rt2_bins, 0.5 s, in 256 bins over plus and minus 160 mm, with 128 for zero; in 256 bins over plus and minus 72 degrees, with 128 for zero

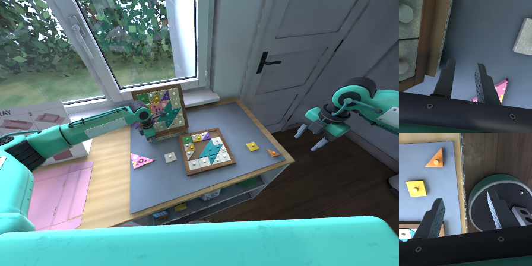R 432 -431 993, -1 0 -100, -92 -40 1, 60. L 591 224 829, 2 -4 -100, -93 -38 0, 28. Base. Head -2 49. Camera 133 -4 1402, 66 -2 -75, -4 -100 0

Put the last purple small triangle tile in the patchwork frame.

0 128 129 128 128 128 128 115 150 231 128 124 127 100 191 128 128 128 128 128
